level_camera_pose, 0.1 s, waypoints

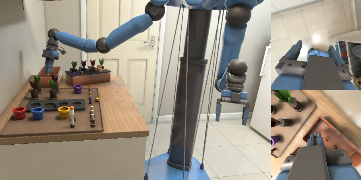R -523 390 1410, -14 95 -28, -88 1 48, 11. L 420 418 873, -9 93 -36, -97 1 25, 94. Base. Camera 495, 2 33 94, 100 -5 0
R369598603486595472412501548011 L605604468491593464403501525094 B500500500

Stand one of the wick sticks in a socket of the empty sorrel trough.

R369603603483595473413499549010 L605604468491593464403500525094
